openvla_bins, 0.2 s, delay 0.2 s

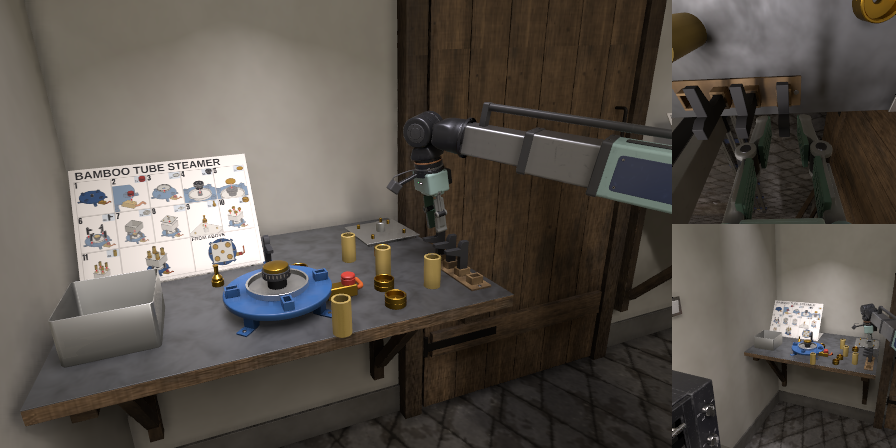R 241 -2 1023, 21 91 36, -32 -28 90, 26. Base. Camera 430, -5 -95 -31

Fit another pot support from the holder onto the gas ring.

128 133 130 128 128 128 69 128 128 128
